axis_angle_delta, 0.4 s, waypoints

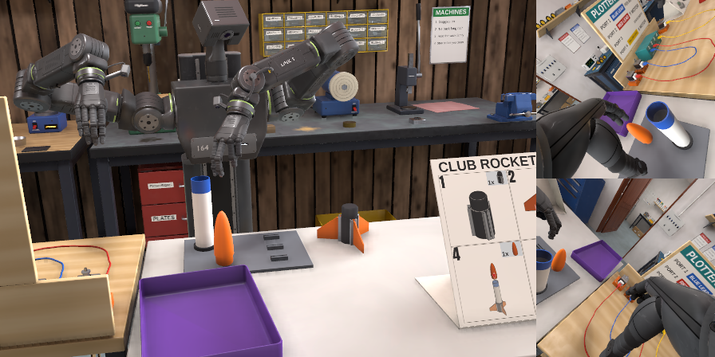R 440 -317 286, 0 0 -100, 100 0 0, 81, tips 13 -10 103, 18 89 104, 3 90 105, -11 90 102, -24 88 86. L 506 -50 205, 0 -2 -100, -81 58 -1, 64, tips 12 -1 105, 20 -77 106, 5 -78 106, -8 -34 55, -18 -34 49. Base. Camera 1682 -209 533, -94 20 -29, 22 97 -3

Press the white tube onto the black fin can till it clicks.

right position: 0.0 0.0 0.0; thumb: 0.0 0.0 0.0; index: 0.0 0.0 0.0; middle: 0.0 0.0 0.0; ring: 0.0 0.0 0.0
left position: -1.8 -5.9 0.0; rotation: 0.11 0.04 0.99 10.4; gripper: 6.3; thumb: 0.0 -0.1 0.0; index: 0.0 0.0 0.0; middle: 0.0 0.0 0.0; ring: 0.0 0.1 0.0; little: 0.0 0.0 0.0
base: 0.0 0.0 0.0
